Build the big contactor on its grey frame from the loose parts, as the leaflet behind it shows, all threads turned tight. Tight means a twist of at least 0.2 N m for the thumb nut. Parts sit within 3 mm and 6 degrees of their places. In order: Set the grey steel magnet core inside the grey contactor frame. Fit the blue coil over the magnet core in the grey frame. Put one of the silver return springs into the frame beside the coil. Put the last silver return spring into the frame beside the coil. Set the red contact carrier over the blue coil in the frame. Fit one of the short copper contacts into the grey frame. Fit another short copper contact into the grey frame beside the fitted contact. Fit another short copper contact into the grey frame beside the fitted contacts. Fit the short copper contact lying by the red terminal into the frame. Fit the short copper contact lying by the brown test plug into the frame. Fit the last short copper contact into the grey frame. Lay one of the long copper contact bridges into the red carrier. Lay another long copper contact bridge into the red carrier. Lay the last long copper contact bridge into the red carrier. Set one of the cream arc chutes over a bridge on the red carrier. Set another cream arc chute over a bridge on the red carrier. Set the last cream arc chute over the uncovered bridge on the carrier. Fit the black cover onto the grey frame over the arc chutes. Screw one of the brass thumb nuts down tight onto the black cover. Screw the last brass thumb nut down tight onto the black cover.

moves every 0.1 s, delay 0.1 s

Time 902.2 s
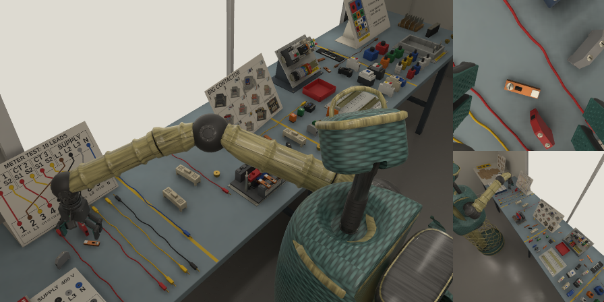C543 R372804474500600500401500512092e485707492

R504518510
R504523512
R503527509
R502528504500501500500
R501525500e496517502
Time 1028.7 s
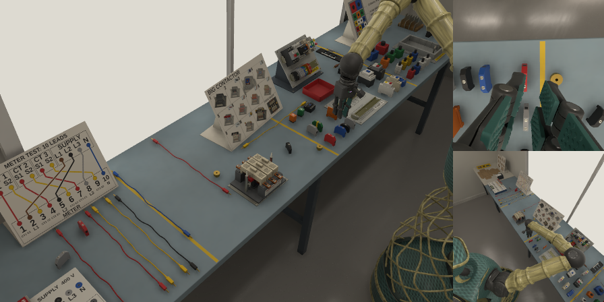C543 R617780616500600500412500453019e693681700

B517500470
R500500502500501500500 B524499457
R501500502 B530499445
B535498438
B539498431
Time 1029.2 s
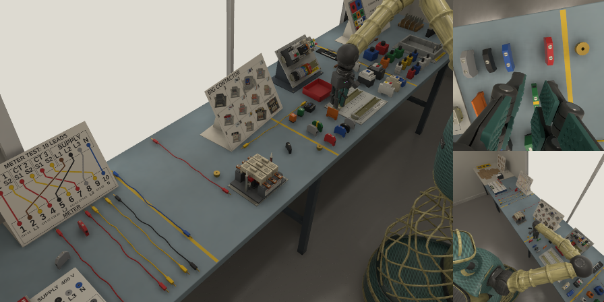C543 R619780641500600500405500469019e708681712

B542497427
B543497425
R501500500 B542497426
B541497429
B538498434
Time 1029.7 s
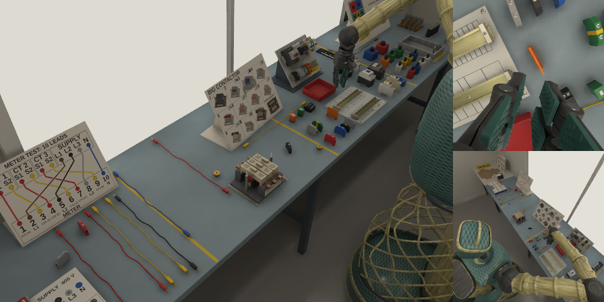C543 R631780682500600500400500497019e736681725

B533498442
B528499451
B521499463
R498499498 B514499475
B507500489
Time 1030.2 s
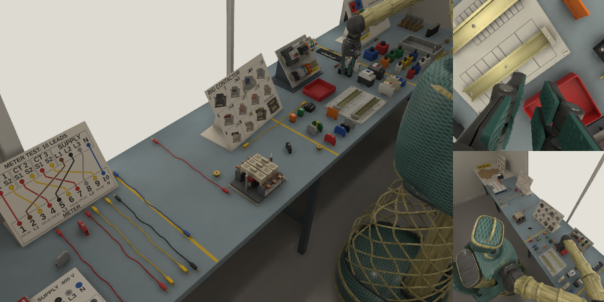C543 R642780704500600500401500513019e754681728

hold
hold
hold
hold
R500493504500500500540
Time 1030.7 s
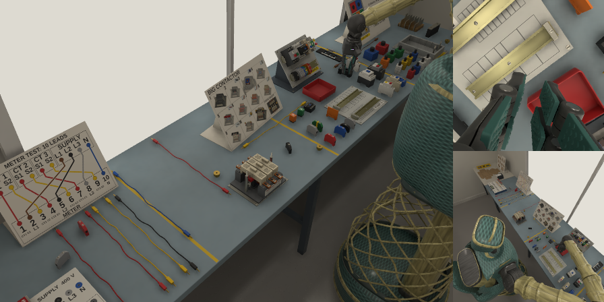C543 R642780704500600500401500514019e753681728

R501486510500499500540
R503484523500498500540
R504487537500496500540e516509502
R505492551500494500540e517515504
R507497560500493500531e514515504
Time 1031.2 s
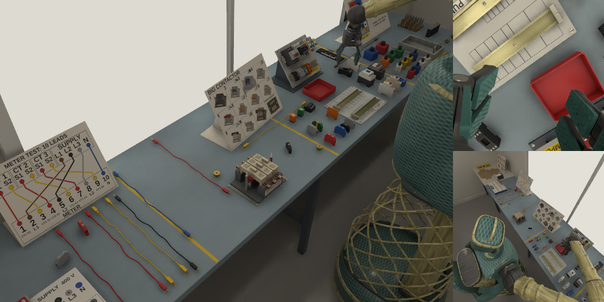C543 R644773720499600500400500508085e760684729

R508499563501491500500e511516505
R507499563501488499500e507514505
R507500564501487499500e503514505
R507501564501486500500e500513505
R507501564501485500500e496511506
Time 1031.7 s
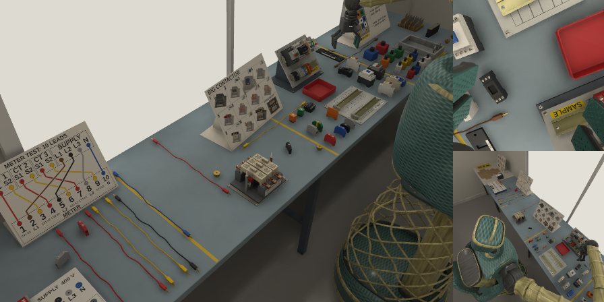C543 R647773755500600499401500486104e764692732

R507500564501484500500e492510506
R506500564502484500500e489510506
R507501564502484500500e486509506
R507503563501485500500e482510507
R506507562501485500500e478512508
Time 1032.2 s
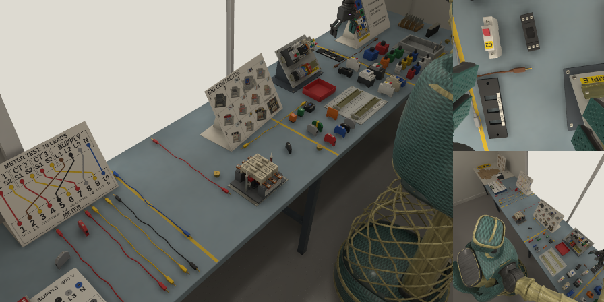C543 R651773790500600499410499457104e757698735

R506513560502485500500e475515509
R506519555502486500500e474517509
R504526542502488500500e477518508
R502533529502490500500e482519507
R500538515502492500500e488518506
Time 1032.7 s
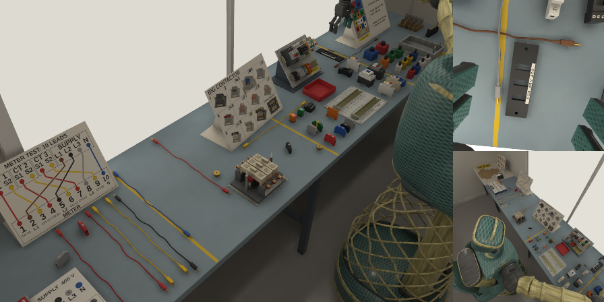C543 R654786816500600499423499437104e745707739

R499539504501494500500e494518505
R499534499501496500500
R499527499501498500500
R499519499501499500500
R499512498
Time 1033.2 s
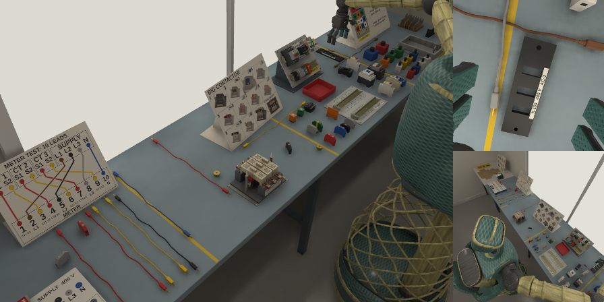C543 R654803818500600500427500431104e742714741

R500506498
R500501499
hold
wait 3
R500498500
hold
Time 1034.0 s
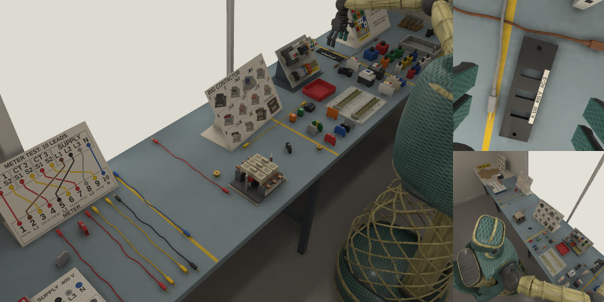C543 R654804818500600500427500431104e742714741

hold
R500499499
hold
R500500499500500500460
R498504501500499500460
R495510503500499500460
R492517504500499500500
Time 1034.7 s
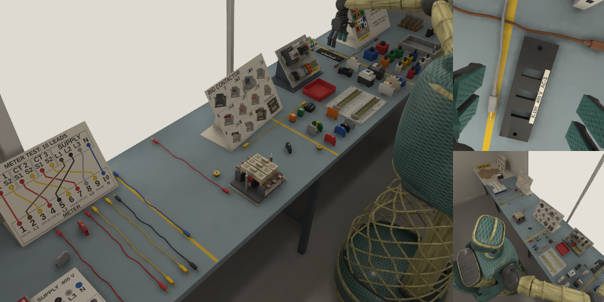C543 R653805818500600500428500431069e740716742

R492523504e487515503
R494526502501499500500
R498526501501499500500
R500522500
R500518499
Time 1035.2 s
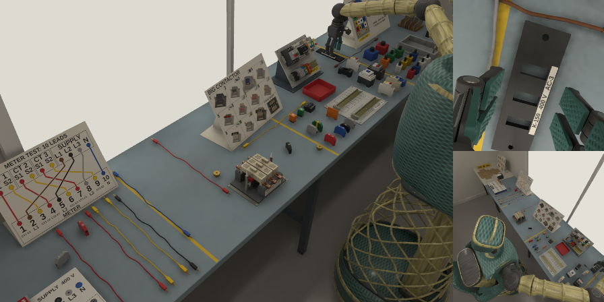C543 R651819820500600500429500430061e735722743

R499513499
R500509499
R500504499
hold
hold
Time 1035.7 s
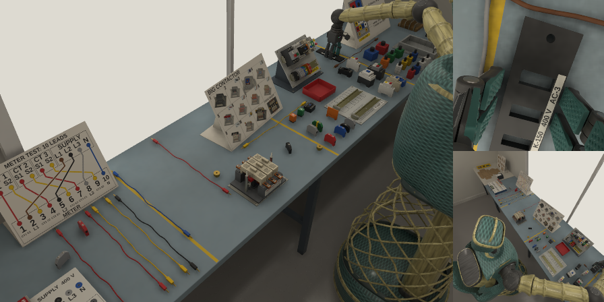C543 R650825820500600500429500430061e734724743

R500499500500500500485
R500499500
hold
hold
hold
R500499499500500500493
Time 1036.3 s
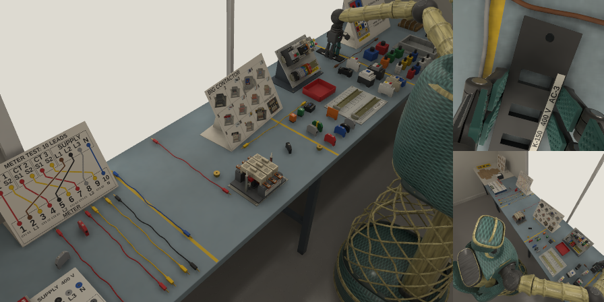C543 R650824820500600500429500430052e734724743

R500499499500500500504
hold
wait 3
R499491499
R499480499e505495500
R500466499
